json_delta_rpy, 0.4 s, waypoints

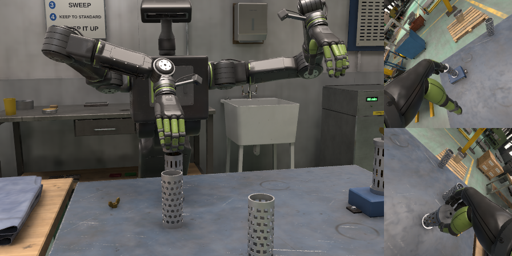R 449 -53 163, 0 0 -100, 100 1 0, 50, tips 15 15 124, 21 79 125, 3 82 125, -13 74 121, -28 90 109. L 462 380 351, -1 0 -100, -100 -1 1, 96, tips 15 12 123, 21 -106 124, 4 -106 125, -13 -107 122, -28 -104 102. Base. Camera 1477 -245 394, -96 22 -18, 23 97 -1

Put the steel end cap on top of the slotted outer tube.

{"right": {"position": {"x": 0.5, "y": 0.0, "z": -18.7}, "grip": 0.38, "thumb": {"thumb_x": -0.2, "thumb_y": 8.4, "thumb_z": -1.1}, "index": {"index_x": -0.7, "index_y": -5.2, "index_z": -0.6}, "middle": {"middle_x": 1.2, "middle_y": -4.2, "middle_z": -0.7}, "ring": {"ring_x": -0.1, "ring_y": 0.2, "ring_z": 0.9}, "little": {"little_x": 0.1, "little_y": 0.1, "little_z": 0.1}}, "left": {"position": {"x": -0.1, "y": 0.0, "z": 0.0}}, "base": {"forward": 0.2, "left": 0.0, "turn_left": 0.0}}
